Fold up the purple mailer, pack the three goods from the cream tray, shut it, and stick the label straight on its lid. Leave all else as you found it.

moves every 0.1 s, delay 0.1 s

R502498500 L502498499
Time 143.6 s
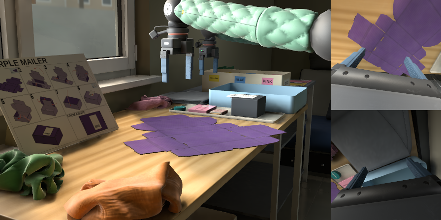C511 R555553745500600500564500577110e679510774 L511539564500600500564500577110e599502475

R502497500 L502497500
R501493500e494495495 L502492500e494485502
R501487500e494489495 L502486500e494478502
R502480500e494483495 L502480500e494473502
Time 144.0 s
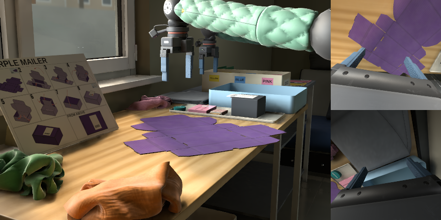C511 R555551745500600500564500577110e679509774 L511538564500600500564500577110e599501475

R502476500e494481495 L502476500e494471502
R501475500e493480494 L502475500e494471502
R501475500e493479494 L502475500e494469502
R502477500e494480494 L502477500e494468502
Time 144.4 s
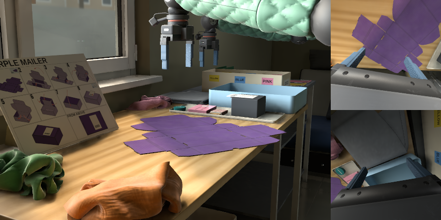C511 R555542745500600500564500577110e678501774 L511528564500600500564500577110e599494475

R502478500e494479495 L502477501e494468502
R501478500e494479495 L502477501e494469502
R501479501e493481494 L502478500e494470502
R502478500e493481494 L502478500e495469502
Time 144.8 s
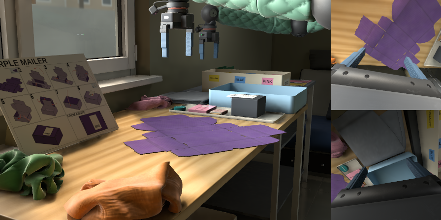C511 R555533745500600500564500577110e678492774 L511519564500600500564500577110e599485475

R502477500e494479495 L502477500e495468502
R502476500e493478495 L502476500e494467502
R502478500e493480494 L502477500e494468502
R502477500e493480494 L502477500e494468502
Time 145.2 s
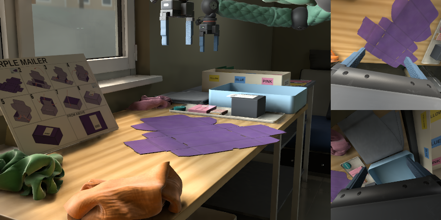C511 R555524745500600500564500577110e679483774 L511510564500600500564500577110e599476475

R501477500e493479494 L502477500e494468502
R501476500e493478494 L502476500e494468502
R502477500e493479494 L503477500e494468502
R502477500e493478494 L502476500e494466502
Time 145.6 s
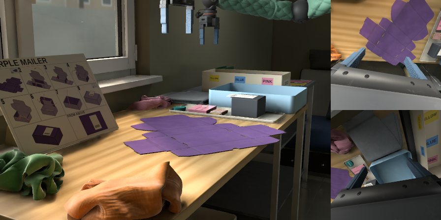C511 R555515745500600500564500577110e679474774 L511501564500600500564500577110e599467475

R502478500e493479494 L502478500e494466502
R501480500e493480494 L502480500e494467502
R501486500e493484494 L503485500e494472502
R502492500e493491494 L502491500e494479502
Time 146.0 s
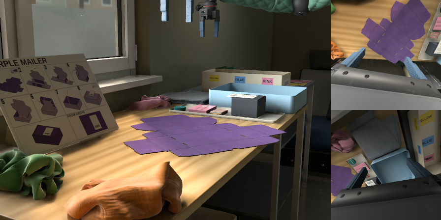C511 R555506745500600500564500577110e679465774 L511493564500600500564500577110e600457475

hold
hold
hold
hold
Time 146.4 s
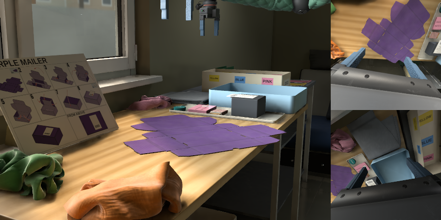C511 R555506746500600500564500577110e679463774 L510492564500600500564500577110e600455475

hold
B500501500
B499503499
B497506498
B496510496
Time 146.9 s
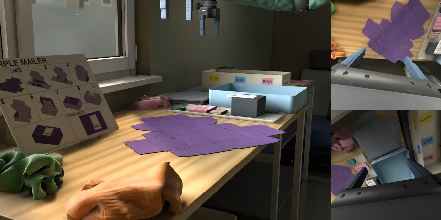C511 R555506745500600500564500577110e679463774 L510492564500600500564500577110e599455474

B495514495
B493517494
L502498500 B492520493
B491523492
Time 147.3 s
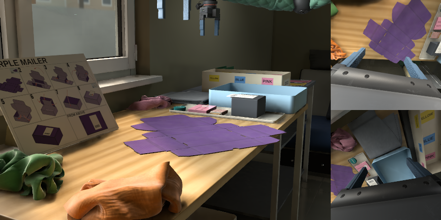C511 R555506742500600500565500576110e679463769 L508492561500600500565500576110e596455470

B490527491
B489530490
B487533489
B486536488
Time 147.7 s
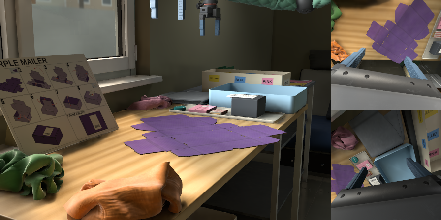C511 R555505736500600500567500574110e679463759 L503492556500600500567500575110e588455463

B486538487
B485539486
B484543485
B484544485
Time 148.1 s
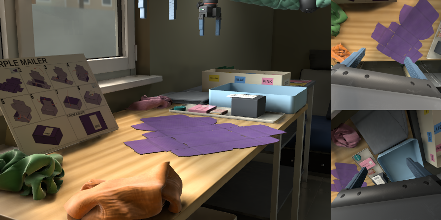C511 R554505726500600500570500572110e679463745 L495492549500600500569500572110e577455453

B483546484
B482547484
B481548484
L503498500 B481550483
